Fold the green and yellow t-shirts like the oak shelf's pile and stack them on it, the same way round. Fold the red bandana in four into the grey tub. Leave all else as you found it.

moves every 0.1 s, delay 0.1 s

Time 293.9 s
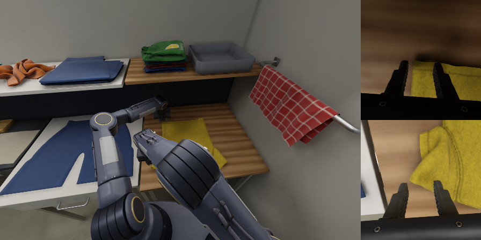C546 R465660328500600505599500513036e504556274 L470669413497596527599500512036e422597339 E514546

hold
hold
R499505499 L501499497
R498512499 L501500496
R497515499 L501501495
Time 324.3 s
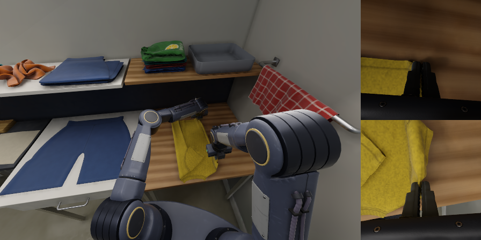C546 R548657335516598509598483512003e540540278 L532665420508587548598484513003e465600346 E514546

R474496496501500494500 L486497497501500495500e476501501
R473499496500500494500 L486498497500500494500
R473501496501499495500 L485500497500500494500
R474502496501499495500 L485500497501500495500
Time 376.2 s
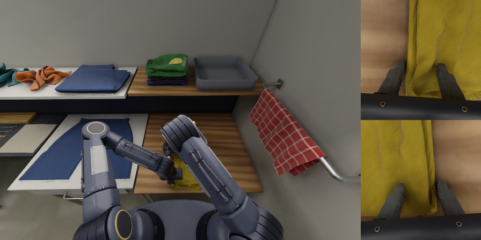C547 R494691343516595474401517501047e500576309 L494691315517598512598483499047e415604328 E500547

R503500499
R503501499500500500495 L502501499500500500495
R503501499 L503501499
R503500499500500500495 L503501499500500500495
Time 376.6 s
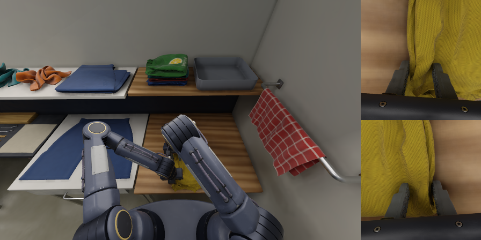C547 R495691343517595474402517501034e501576309 L495691315518598512598482499034e415605329 E500547

R503500499 L503501499
R503501499500500501495 L502501499500500501495
R503501499 L503501499
R503501499501500500494 L502501499500500501494
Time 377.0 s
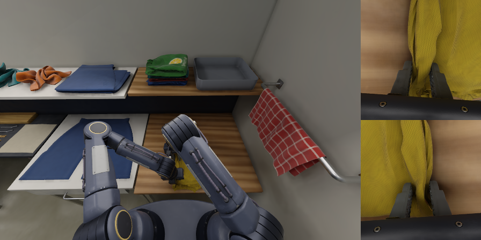C547 R495691343517595474402517501025e501576309 L496691315518598512598482499025e416605329 E500547

R503501499 L502501499
R503501499500500500494 L502502499500500500494
R504501499 L502501499
R503501500500500500495 L502501499500500501494
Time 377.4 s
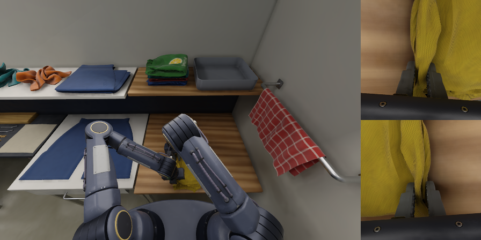C547 R496691343517595474402518501015e501575309 L496691315518598513598482499016e417605330 E500547

R503501500
R503501500500500501495 L503502499499500501494
R504501500 L503501499
L503502499500500500495
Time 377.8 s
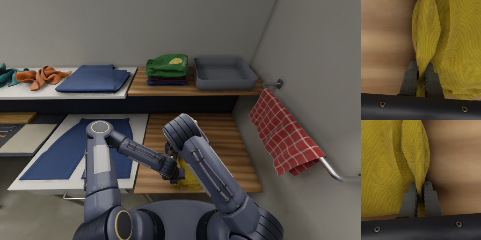C547 R497691343517595474402518501009e502575309 L497691315517598513598483499010e418605330 E500547

R503501499 L503501499500500500495
R504501499
hold
R503500500
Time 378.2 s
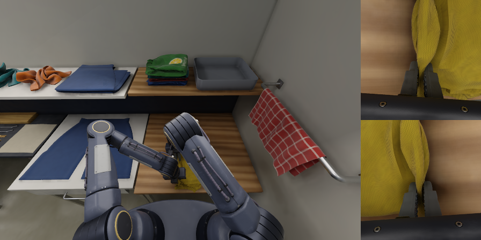C547 R498690343516595474401517501008e503575310 L498690315517598512599483499008e419605330 E500547

L501501499
R502501499
hold
L501501498
hold
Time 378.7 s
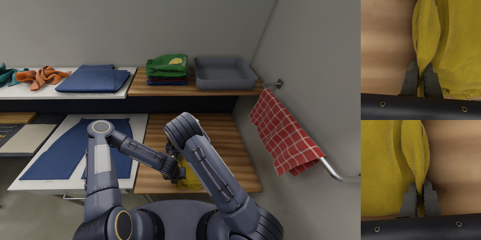C547 R498690343516595474401517501008e503574310 L498690315517598512599483499008e419605330 E500547

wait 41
R504493500 L504493499
R507485500e508489499 L506485499
R509480500501500499500e514484500 L507480499
R508479500e514484499 L508479499
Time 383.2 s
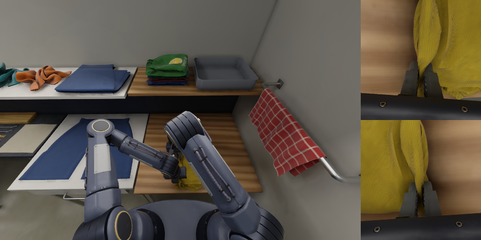C547 R499688343516595474401517501008e504572309 L499688315517598512599483499008e420602330 E500547

R508480499500501500500e510485496 L507480499
R508480500500501500500 L507481499500501499500
R509480500500502500500 L508480499500502500500
R509481500500502501500 L508481499500502501500
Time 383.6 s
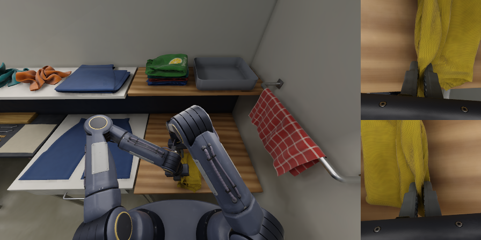C547 R502679343516595474402517502008e509565308 L502679315517598512598483498008e421596330 E500547

R510481500500502502500 L508481500500502502500
R510481500500502502500 L508481500500502502500
R511481500500502502500 L509481500500503502500e507491500
R511482500501503502500 L509482500500503502500
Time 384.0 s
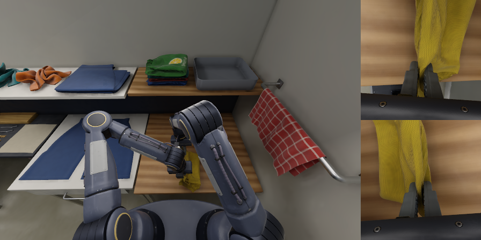C547 R506671343514595474401515505008e514559306 L505671315516598511599485495008e424590329 E500547

R512482500 L509482500500502502500
R511483500500502501500 L508483501500502502500
R507489500 L505490500
R503496500500501501500
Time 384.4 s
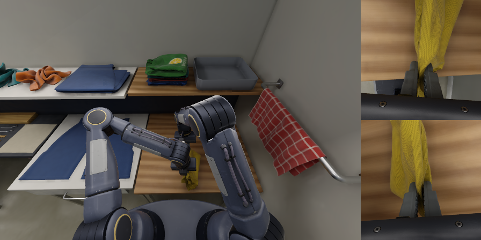C547 R510665344511596474401513508008e519554304 L508665316513598511599487493008e428586329 E500547

L500499499
hold
hold
hold
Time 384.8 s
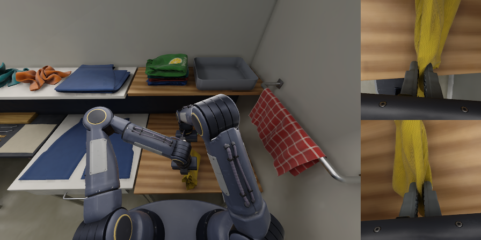C547 R511663344510596474401512509008e521553304 L509663316513599511599488492008e428586329 E500547

L500500499
hold
L500500499
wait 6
R507486499501505502500e507491494 L501486500502505502500
R513472499502510505500e518482488 L502472500503510504500
R515465499502512506500 L503465500503512506500
